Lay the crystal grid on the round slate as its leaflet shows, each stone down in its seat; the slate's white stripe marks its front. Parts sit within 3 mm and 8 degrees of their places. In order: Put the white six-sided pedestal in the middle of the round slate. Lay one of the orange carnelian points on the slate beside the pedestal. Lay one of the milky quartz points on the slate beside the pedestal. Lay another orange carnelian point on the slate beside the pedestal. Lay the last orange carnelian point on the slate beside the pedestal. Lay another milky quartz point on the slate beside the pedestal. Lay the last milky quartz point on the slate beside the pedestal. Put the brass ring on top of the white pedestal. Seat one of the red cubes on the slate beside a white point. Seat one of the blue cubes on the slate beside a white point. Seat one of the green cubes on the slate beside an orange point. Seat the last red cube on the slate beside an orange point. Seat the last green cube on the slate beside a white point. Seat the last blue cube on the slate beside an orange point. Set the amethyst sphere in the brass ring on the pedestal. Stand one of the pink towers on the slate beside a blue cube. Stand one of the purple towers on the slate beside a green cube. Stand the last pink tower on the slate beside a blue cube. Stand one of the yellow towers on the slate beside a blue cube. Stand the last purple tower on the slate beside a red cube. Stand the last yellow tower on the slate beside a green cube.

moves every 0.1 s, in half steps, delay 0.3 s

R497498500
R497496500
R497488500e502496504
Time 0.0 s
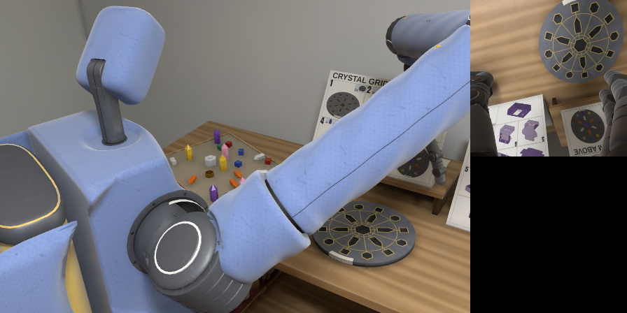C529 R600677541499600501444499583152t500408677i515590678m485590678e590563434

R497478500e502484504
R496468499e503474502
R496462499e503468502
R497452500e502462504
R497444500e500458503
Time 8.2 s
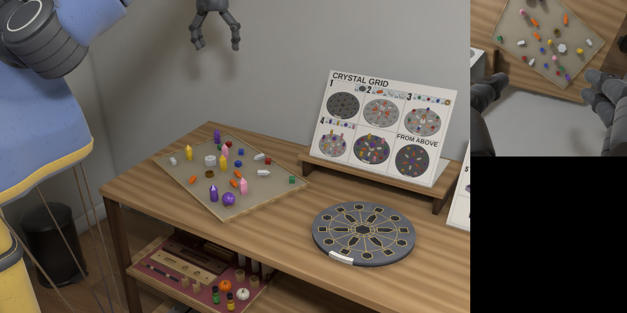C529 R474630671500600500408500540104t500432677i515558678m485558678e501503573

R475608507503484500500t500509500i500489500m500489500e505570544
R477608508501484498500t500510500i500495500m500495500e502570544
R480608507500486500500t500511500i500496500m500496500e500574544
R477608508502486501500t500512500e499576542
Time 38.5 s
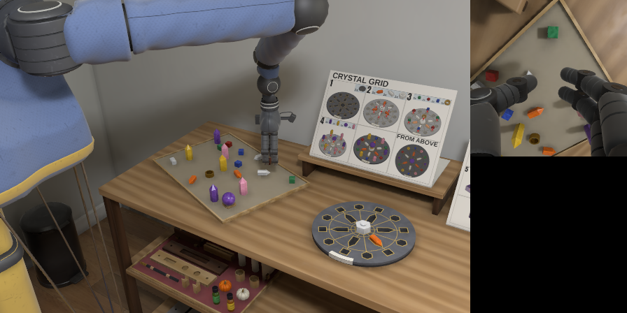C529 R516720639499600499483499401031t500472676i515526678m485526678e530575552

R490526510
R493514502
hold
hold
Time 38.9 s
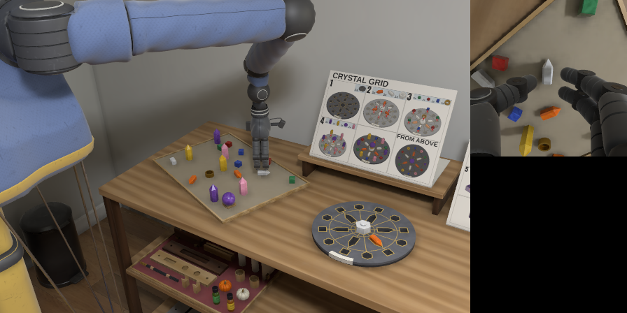C529 R508731651500600499488499401031t500472676i515526678m485526678e525582564

hold
hold
R498498499
R498500499
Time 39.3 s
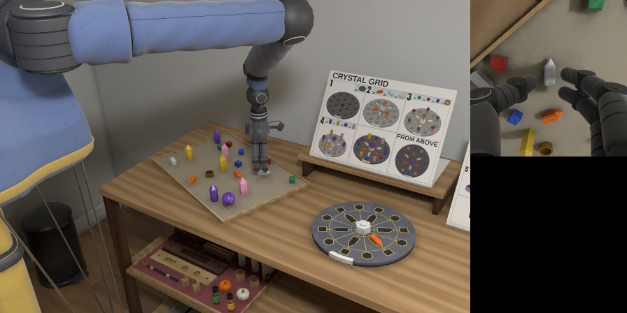C529 R507734651500600499488499401031t500472676i515526678m485526678e524584565

R498504499
R498506499
R500508497501498498500
R500508497
R498508499
R497508500
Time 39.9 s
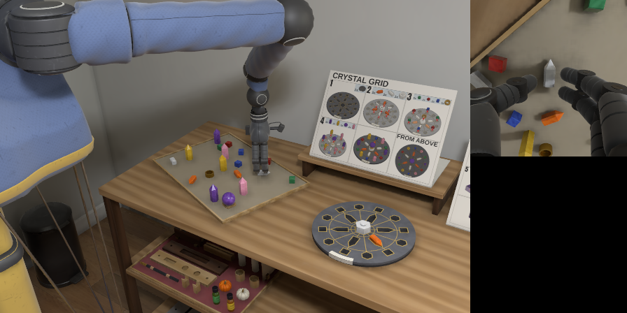C529 R507735651500600499488499401031t500472676i515526678m485526678e524585565

R497508500
R498508499
R498506499
R496506499
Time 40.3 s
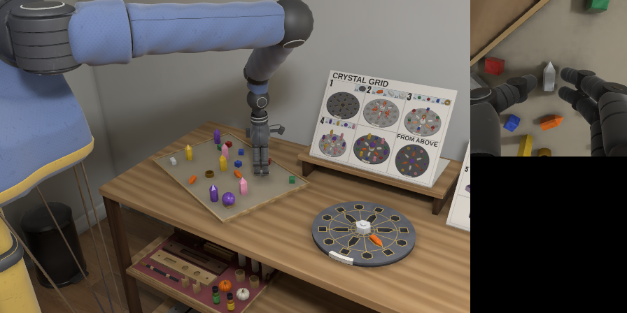C529 R508737651500600500489500401031t500472676i515526678m485526678e524586565

R496504499
R497502500
R498502499
R498502499
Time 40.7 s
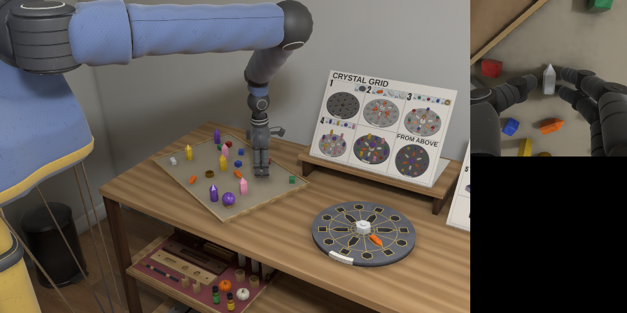C529 R508739651500600500489500401031t500472676i515526678m485526678e524587565

R497496500
hold
R497498500
hold
hold
